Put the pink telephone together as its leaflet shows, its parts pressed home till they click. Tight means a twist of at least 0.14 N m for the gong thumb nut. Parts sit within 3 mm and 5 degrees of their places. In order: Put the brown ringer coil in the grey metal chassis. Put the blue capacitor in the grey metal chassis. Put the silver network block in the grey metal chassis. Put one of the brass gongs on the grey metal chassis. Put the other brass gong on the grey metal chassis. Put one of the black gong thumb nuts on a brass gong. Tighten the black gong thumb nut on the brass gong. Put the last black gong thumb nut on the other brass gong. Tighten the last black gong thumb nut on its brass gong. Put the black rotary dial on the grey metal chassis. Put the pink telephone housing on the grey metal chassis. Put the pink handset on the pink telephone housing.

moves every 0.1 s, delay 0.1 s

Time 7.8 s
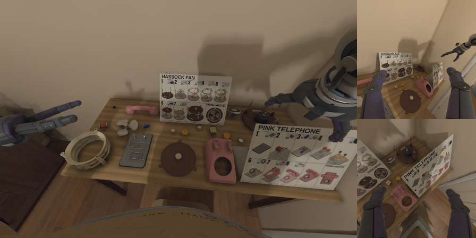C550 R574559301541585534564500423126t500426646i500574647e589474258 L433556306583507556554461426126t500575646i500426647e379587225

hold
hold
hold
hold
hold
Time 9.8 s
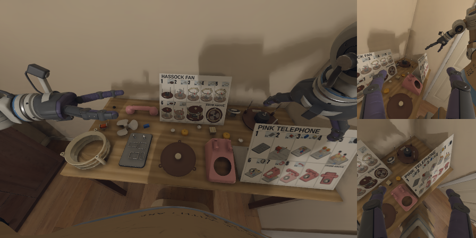C550 R573559302541585534564500423126t500426646i500574647e588474258 L461553310596515523527468409126t500575646i500426647e374581257

L522510500501507514500e495471532
L517514501501505515500e494468528
L511517504500503516500e494465524
L505520507500500517500e493463519
L498521509500498518500e492461514
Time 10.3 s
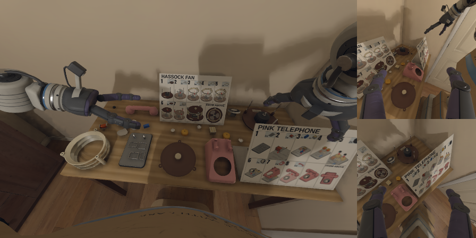C550 R573559301541585534564500423126t500426646i500574647e588474258 L470561311591539513525475406126t500575646i500426647e371566273

L490522512500496518500e493463510
L482521514501494517500e492465503
L475522516501491517500e492467499
L470520517500489516500e493470497
L466518518500488515500e493471494
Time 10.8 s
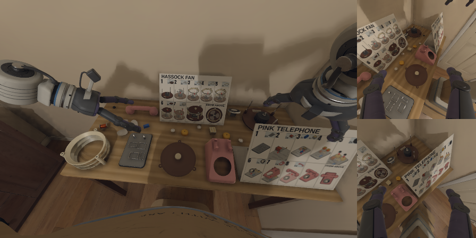C550 R573559301541585534564500423126t500426646i500574647e588474258 L461574319574564522541485410126t500575646i500426647e367548276

L462515517500487514500e493474490
Re500500501 L459514515500486512500e493478487
Re500500500 L458512513500486510500e493483486
L458511511499486509500e492487485
L460510508499486507500e494491485
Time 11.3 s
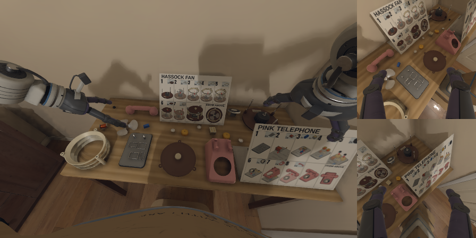C550 R573559301541585534564500423126t500426646i500574647e588474258 L440583329552577537563496422126t500575646i500426647e363535269

L463509505499486506500e495494485
L466509503499487505500e496496486
L469508502499488504500e496498487
L473507501499490503500e496500488
L477507499499491502500e497501489
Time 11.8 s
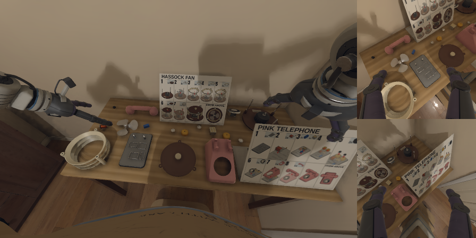C550 R573559301541585534564500423126t500426646i500574647e588474258 L421588332536582545579500438126t500575646i500426647e360533261

L482507498499492501500e497503491
L485505498500493501500e499503493
L488504498500495501500e500503495
L492503498499496500500e500502497
L495502498e501501498
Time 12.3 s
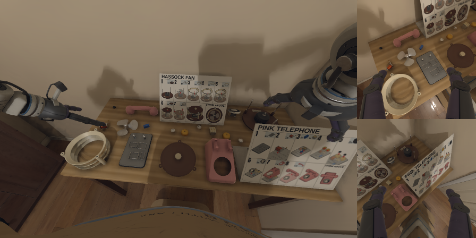C550 R573559302541585534564500423126t500426646i500574647e588474258 L412592332529583548585500448126t500575646i500426647e359534256

L498500499e501500499
Le500499500
hold
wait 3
L501498498
L502497497
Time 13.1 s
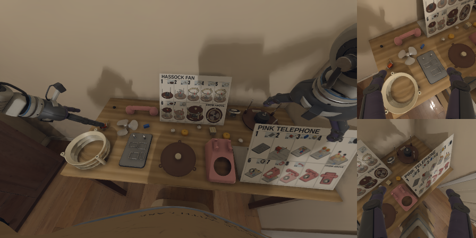C550 R573559302541585534564500423126t500426646i500574647e588474258 L410593332529583548586499449126t500575646i500426647e358534255

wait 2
L501498499
hold
L500499500500499501500t500495500i500506500
L496506505500497501500t500488500i500512500
L491516512500495501500t500488500i500512500
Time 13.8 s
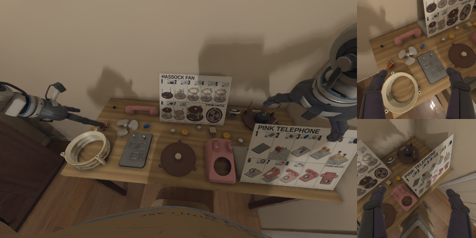C550 R573559302541585534564500423126t500426646i500574647e588474258 L410593332528583548587500450126t500572646i500429647e358534255

L486526520500491501500t500490500i500511500
L482534525500487501500t500493500i500511500
L479540530500482500500t500495500i500511500e509498525
L476544534500478500500t500495500i500511500
L475545535499476501500t500494500i500511500
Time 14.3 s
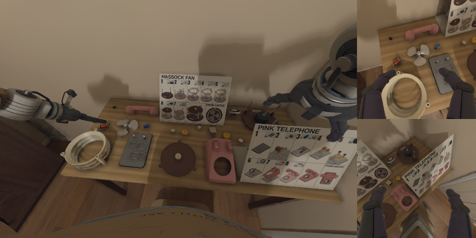C550 R573559302541585534564500423126t500426646i500574647e588474258 L401610345516584552596500471093t500557646i500448647e361534263

L475547535499475501500t500493500i500511500
L476544535500477501500t500492500i500511500
L477543533500478501500t500492500i500505500
L480538528500482501500t500492500i500505500
L484534524500485500500t500492500
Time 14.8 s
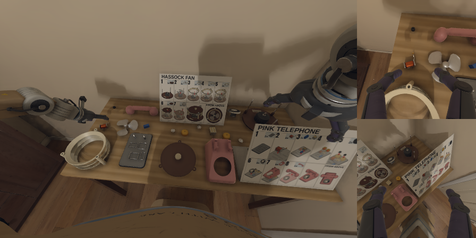C550 R573559301541585534564500423126t500426646i500574647e588474258 L388634363494586551599501510069t500546646i500461647e372539284

L488529519500489500500t500492500
L492524513501493500500t500493499i500516497
L496518506501496501500t500497500i500501500
L499513502i500498500
L500506500500499500500
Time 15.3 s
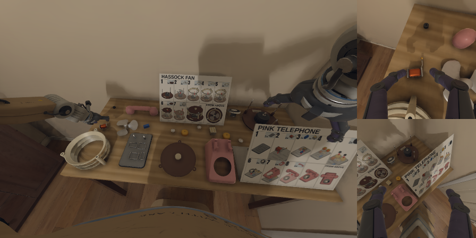C550 R573559301541585534564500423126t500426646i500574647e588474257 L382648370487586549597501524051t500537646i500469646e383549293

L501501499
hold
hold
L499506497501497500500
L497514497501494500500
L497518497500495500500
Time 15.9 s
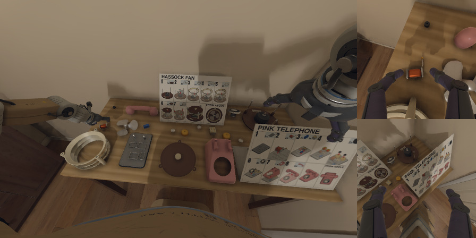C550 R573559301541585534564500423126t500426646i500574647e588474258 L382650371487586549597500526057t500537646i500464647e384552294

L500516499t500494500i500506500
L501511499t500488500i500512500
L501507498t500488500i500512500
Lt500489497i500515496
Lt500477491i500533486
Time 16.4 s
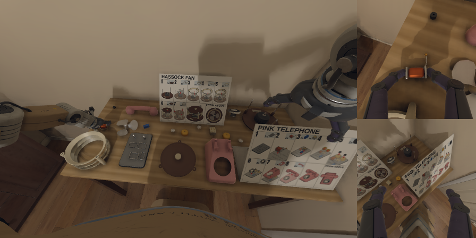C550 R573559301541585534564500423126t500426646i500574647e588474258 L381658370485586549595500530041t500528647i500471647e388558295

Lt500464482i500550471
Lt500462480i500551468
L501496499t500461479i500553467
L501488499t500462480
L502477498
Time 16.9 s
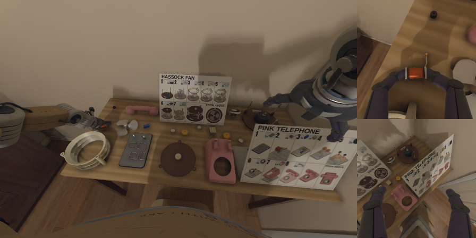C550 R573559301541585534564500423126t500426646i500574647e588474258 L381658370484586548595500530036t500526645i500473646e388558295

L507467495500502501500t500463481
L515462490500505500500e483469494
L528466482500507500500
L541474473500509500500
L549485469500510500500
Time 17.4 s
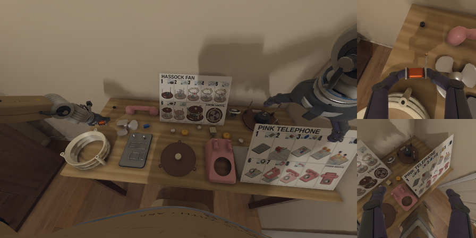C550 R573559301541585534564500423126t500426646i500574647e588474257 L389643365488586550597501523036t500526645i500473646e381546292

L551495468500511500500
L552500468499512500500
L551502468499512500500e503508502
L549502470499511500500
L546502470500510500500
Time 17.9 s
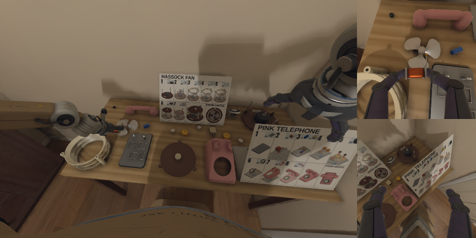C550 R573559301541585534564500423126t500426646i500574647e588474258 L415642349497586551600501503036t500526645i500473646e378544291

L540501475500507499500
L534503478500506499500
L527506483500504500500
L520509487500503500500
L512510492
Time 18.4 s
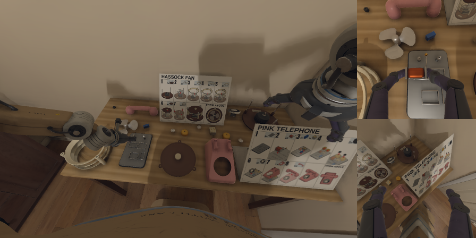C550 R573559301541585534564500423126t500426646i500574647e588474258 L433645338503586551600501492036t500526645i500473646e384549295

L504508496
L501504499
hold
hold
hold
L501504499
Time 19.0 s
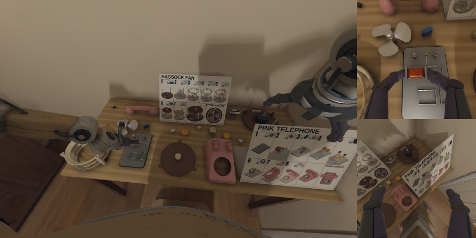C550 R573559301541585534564500423126t500426646i500574647e588474258 L435648337504586551600501491036t500526645i500473646e386552296

L501510499501500499500
L501512499
L500510499
L501507498
L501505499
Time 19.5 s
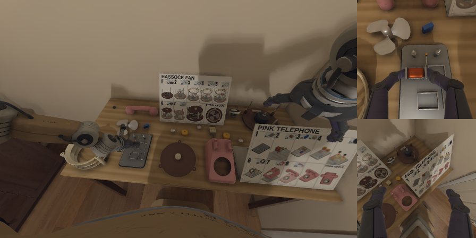C550 R573559301541585534564500423126t500426646i500574647e588474258 L435654337505586552600500491036t500526645i500473646e387555295

L501504499
L501505498
L501505499
L500507498
L500509498
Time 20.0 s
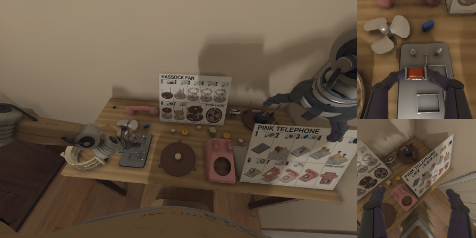C550 R573559301541585534564500423126t500426646i500574647e587474258 L435656338505585552600500492036t500525645i500472645e388557296

L500511498
L500510498
hold
hold
L499503498t500480493i500532489
L499498498t500501500i500501501
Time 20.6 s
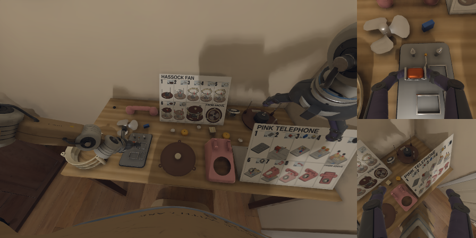C550 R573559302541585534564500423126t500426646i500574647e587474259 L435656338504585553600500492036t500524644i500472645e388558297

L500497498t500502500i500498500
Lt500503500i500496500
Lt500505500i500495500
Lt500507501i500495500
Li500497500
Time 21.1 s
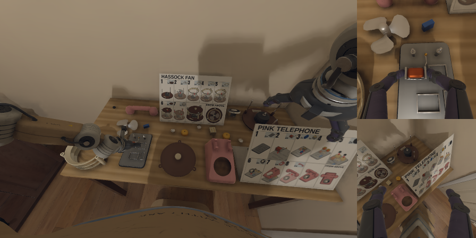C550 R573559301541585534564500423126t500426646i500574647e588474258 L435656337505585552600500491045t500529645i500468646e388557295

hold
L500492500
L501481501500499500500
L505475511500495500500t500497500i500505500
L512474527499489500500t500486497i500520496
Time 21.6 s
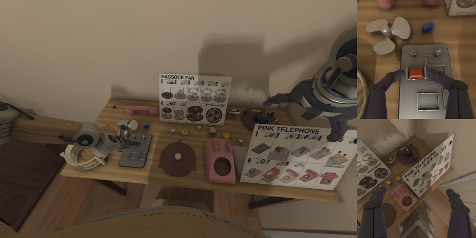C550 R573559301541585534564500423126t500426646i500574647e588474258 L435653337505585552600500492053t500535646i500465646e387555295

L519478542498484501500t500494499i500509499e544492529
L523480553498478501500t500502501i500497501e560494532
L524486554498477501500
L522493548498479501500
L517503536499484500500
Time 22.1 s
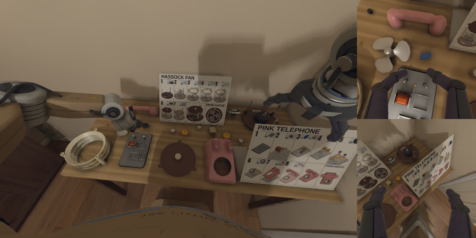C550 R573559301541585534564500423126t500426646i500574647e587474258 L443643359490587549598500520044t500531646i500471646e407551307

L512513524500488500500
L506517514500492500500
L503516506
L500510501
L500505499501499500500
